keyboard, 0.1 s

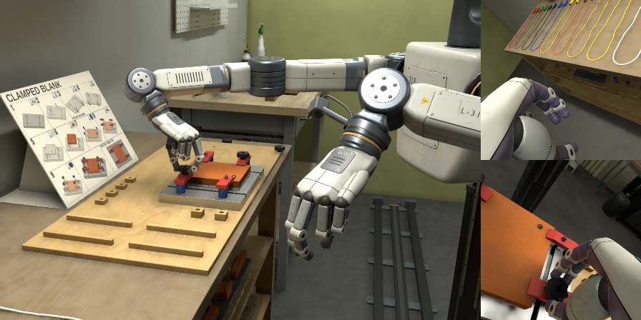R -124 406 1287, 3 100 -1, 94 -3 -35, 24, tips 15 27 124, 25 66 126, 5 66 125, -10 40 59, -21 41 54. L 111 328 703, -4 100 -1, 73 4 68, 32, tips 15 -23 124, 23 -70 126, 6 -70 125, -10 -40 66, -22 -39 59. Base. Camera 494, 1 29 96, 100 -3 0

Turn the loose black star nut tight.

R> f1 w1 e3 x14 thumb 0 -4 2 index 0 2 0 middle 1 2 0 little 0 1 -1 L> x1
